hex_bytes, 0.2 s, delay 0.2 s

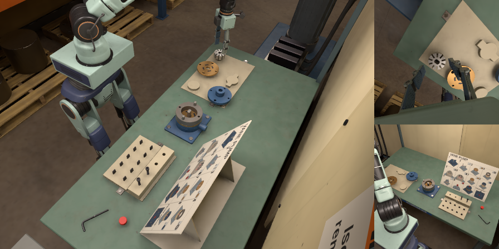R 210 840 1201, 0 100 0, 38 0 -93, 74. Base. Camera 924, 3 78 62, 100 -4 0

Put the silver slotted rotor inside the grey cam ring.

800800800800800800765800800800
